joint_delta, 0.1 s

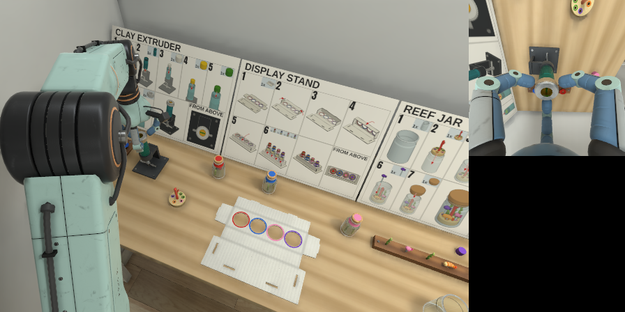R joints -33 23 84 -6 64 -120, 442 284 130, 0 0 -100, -90 43 0, 41, tips 0 -29 133, 25 14 132, -25 14 133. Torso joints 201. Base. Camera 42 -145 755, 57 22 -79, 40 -92 4

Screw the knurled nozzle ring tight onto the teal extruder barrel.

R500501499501501226491t500506500i496498500m504498500
